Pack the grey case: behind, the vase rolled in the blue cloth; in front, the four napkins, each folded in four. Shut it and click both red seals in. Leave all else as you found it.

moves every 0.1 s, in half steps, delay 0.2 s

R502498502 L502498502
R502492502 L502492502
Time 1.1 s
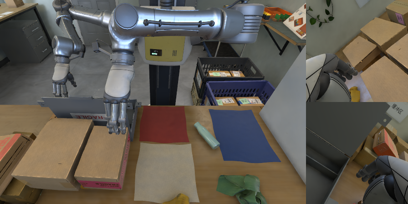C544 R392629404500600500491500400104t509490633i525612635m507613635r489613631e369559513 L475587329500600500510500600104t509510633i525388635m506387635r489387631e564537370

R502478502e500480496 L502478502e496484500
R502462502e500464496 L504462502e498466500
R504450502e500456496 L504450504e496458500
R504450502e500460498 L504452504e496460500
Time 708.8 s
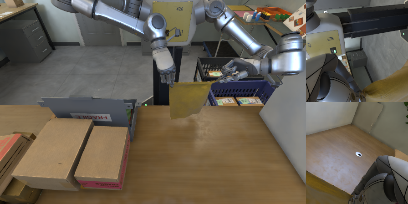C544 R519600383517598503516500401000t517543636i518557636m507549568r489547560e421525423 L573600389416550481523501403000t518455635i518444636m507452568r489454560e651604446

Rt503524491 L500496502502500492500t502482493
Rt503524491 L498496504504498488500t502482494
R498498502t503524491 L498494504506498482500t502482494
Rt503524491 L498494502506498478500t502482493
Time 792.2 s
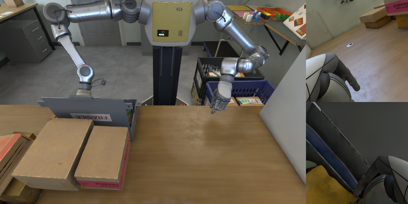C544 R414654382484597485510486401006t516535634i516567636m507546579r489543572e376558473 L576645390477596487514516598016t515472634i517427636m507453580r489457572e660615475

R502490502
R502484502t500499500i500501499
R502480504e502486498
R502478504i500501500e500482500
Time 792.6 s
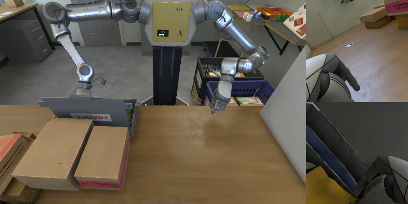C544 R414652382484597485510486401006t516534634i517567636m507547580r489543572e375557473 L576645390477596487514516598016t515472634i516427636m507453580r489457572e660615475

R502476504e500484502
R504474506502500500500
R504470506504498500500t500499500i500501500
R504468510506496500500
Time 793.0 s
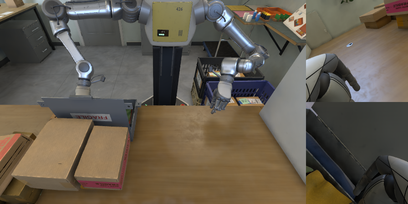C544 R414648383484598485510487401008t516534634i517567636m507547580r489543572e375553474 L576645390477596487514516598016t515472634i516427636m507453580r489457572e660615475

R504466514508496502500
R506462518508496502500
R504460522508498500500t500499500i500501500
R504456524508498500500
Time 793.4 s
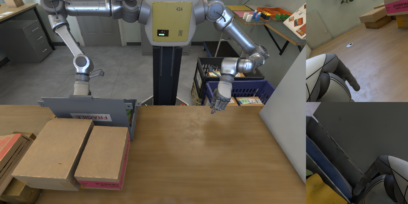C544 R415641385483598490513492401009t516533634i517568635m507547580r489543572e375546477 L576645390477596487514516598016t515472634i516427636m507453580r489457572e660615475

R504454528508496502500
R506456530506496502500
R506458528506498502500
R504466522506498500500
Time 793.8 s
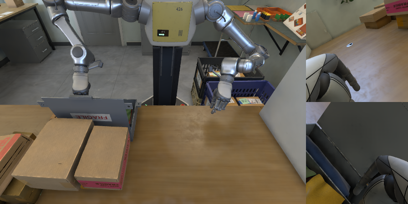C544 R416631391483598494515497401010t515532634i517569635m507547580r489543572e375540482 L576645390477596487514516598016t515472634i516427636m507453580r489457572e660615475

R504476516504498500500
R504486510
hold
hold
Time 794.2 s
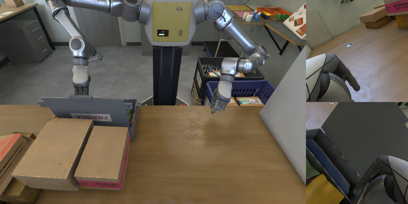C544 R417626395483598497517500401010t515532634i517569635m507547580r489543572e375537486 L576645390477596487514516598016t515472634i516427636m507453580r489457572e660615475

R502488500
R506478498500502498500
R510466494500504496500
R512456490502504496500
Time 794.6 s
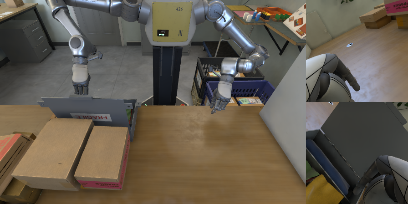C544 R417624394484599497516500401010t515532634i517569635m507547580r489543572e375536487 L576645390477596487514516598016t515472634i516427636m507453580r489457572e660615475

R514448486502506496500
R516442482500506494500
R518442480500506494500e506480488
R518442478500506494500
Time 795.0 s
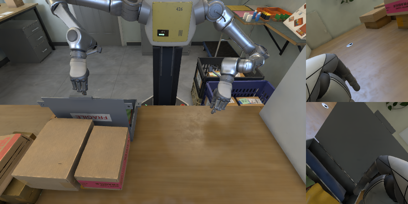C544 R420614391487599498512500401010t515532634i517569635m507547580r489543572e375533486 L576645390477596487514516598016t515472634i517427636m507453580r489457572e660615475

R518444476500506494500
R518446476502506494500
R522444472500508496500
R524442470500508496500t500501500
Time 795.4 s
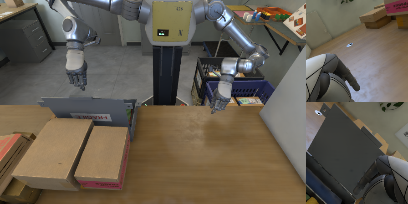C544 R424602386492600500507500400010t515532634i517569635m507547580r489543572e377529483 L576645390477596487514516598016t515472634i516427636m507453580r489457572e659615475

R526440466500506496500
R526440464500506496500i499499500
R524446464500506496500t500503499i500496499r500500499
R524452462500508494500t500501500i500499500r500500499
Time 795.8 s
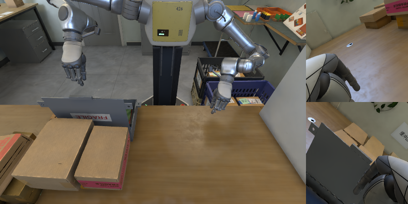C544 R429590378495600500502500400009t516533634i517568635m507547580r489543572e379527476 L576645390477596487514516598016t515472634i516427636m507453580r489457572e659615475

R520462462500508494500t500503499i500497499e520484460
R518472462498506496500t500507498i501493498m500500497r500500498
R516484462498504498500t500499501i500501501m499500500r500500501
R512492464i499504501m500500501
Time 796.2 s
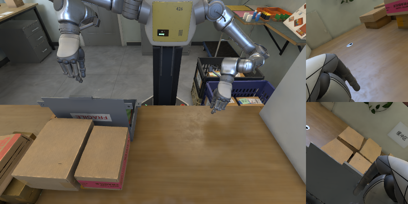C544 R434581369500600500497500400003t516537633i517564634m507547579r489543570e383524468 L576646390477596487514516598016t515472634i516427636m507453580r489457572e659615475

R510496464i499505501
R510496462
R510496462
R508496462
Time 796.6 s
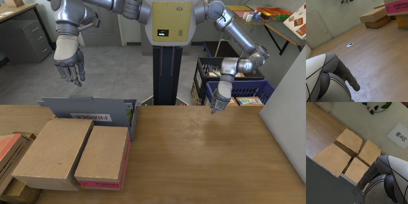C544 R436581360500600501496501400008t516533635i517567635m507547580r489543572e387524460 L576645390477596487514516598016t515472634i516427636m507453580r489457572e660615475

R506498466500500500500
R504498470
R502498478
R502498486
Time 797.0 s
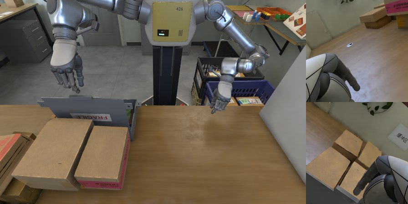C544 R437580352500600501496501400008t516533635i517567635m507547580r489543572e390524454 L576645390477596487514516598016t515472634i516427636m507453580r489457572e660615475

R500498494
hold
hold
hold
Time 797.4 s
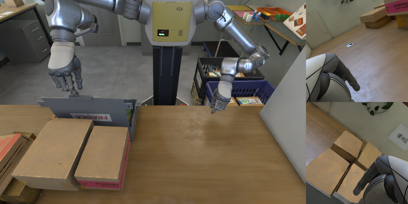C544 R437580350500600501496501400008t516533635i516567635m507547580r489543572e391525452 L576645390477596487514516598016t515472634i516427636m507453580r489457572e660615475

R500500502
R500504502
R500508504e504498496
R500512504
R500512504
R502516504
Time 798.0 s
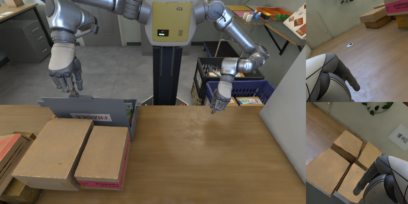C544 R437582350500600501496501400008t516533635i516567635m507547580r489543572e391525452 L576646390477596487514516598016t515472634i517427636m507453580r489457572e660615475

R500518504
R500518502
R500514502
R502512504
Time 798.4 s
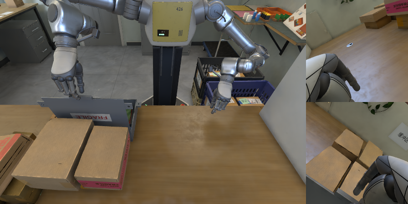C544 R437586350500600501496501400008t516533635i516567635m507547580r489543572e391526452 L576645390477596487514516598016t515472634i517427636m507453580r489457572e660615475

R502510504
R500506502
hold
hold
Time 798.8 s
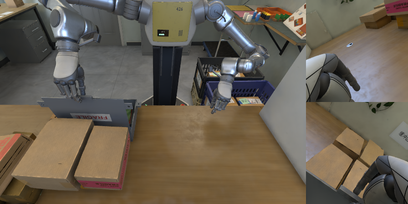C544 R437589350500600501496501400008t516533635i516567635m507547580r489543572e390527452 L576645390477596487514516598016t515472634i516427636m507453580r489457572e660615475

hold
R502498508498500500500
R502498512496500500500
R500498516494500500500
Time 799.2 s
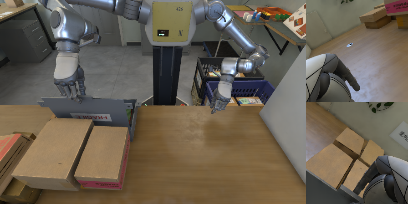C544 R437589351500600500496500400008t516533635i516567635m507547580r489543572e390527452 L576645390477596487514516598016t515472634i516427636m507453580r489457572e660615475

R498498520492500500500
R498498524492500500500
R500498528492500500500
R502498528492500500500
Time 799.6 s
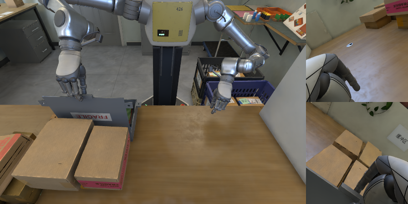C544 R437589354500600495496495400008t516533635i516568635m507547580r489543572e387528456 L576645390477596487514516598016t515472634i516427636m507453580r489457572e660615475

R502500528494500500500
R500500528494500500500
R500500528492500500500
R502502528492500500500
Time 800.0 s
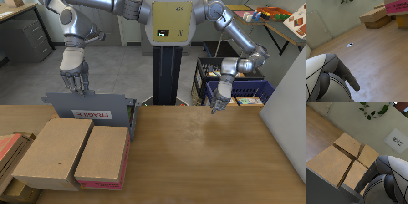C544 R438589360499599489496489401008t516533635i516568635m507547580r489543572e384529461 L576645390477596487514516598016t515472634i516427636m507453580r489457572e660615475

R502502528494500500500
R500502526494500500500
R502502526492500500500
R502504528492500500500
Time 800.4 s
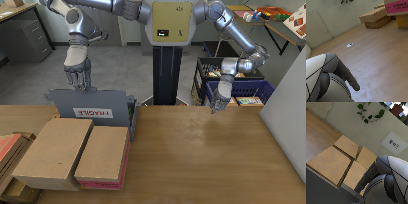C544 R438590365499599484496484401008t516533635i516568635m507547580r489543572e382531466 L576645390477596487514516598016t515472634i516427636m507453580r489457572e660615475

R502504528492500500500
R500506528494500500500e492500518
R500504526494500500500e494500516
R502506526492500500500e492504518
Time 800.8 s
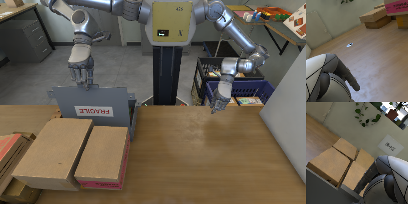C544 R438591370499598478496478403008t516533635i516568635m507547580r489543572e380531471 L576645390477596487514516598016t515472634i516427636m507453580r489457572e660615475

R500508526492500500500
R500506526492498500500
R502506526494498500500
R502506524494500500500
